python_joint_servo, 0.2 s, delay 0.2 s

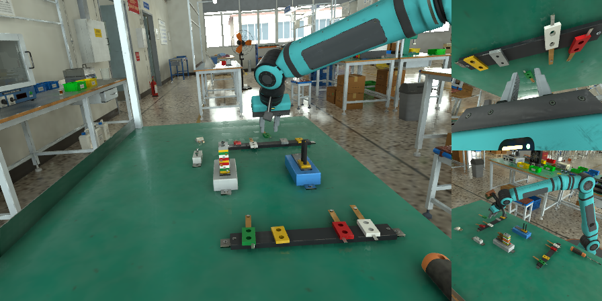R joints 32 22 87 -29 53 62, 753 -543 55, 8 -51 -85, 99 17 0, 32. Base. Camera 714 396 314, 18 -93 -33, -98 -17 -6
arm.servo_j([0.567, 0.379, 1.522, -0.509, 0.919, 1.082])
arm.gripper.move(0.032)
base.move(0.000, 0.000, 0.000)

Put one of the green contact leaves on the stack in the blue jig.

arm.servo_j([0.631, 0.428, 1.472, -0.534, 0.794, 0.963])
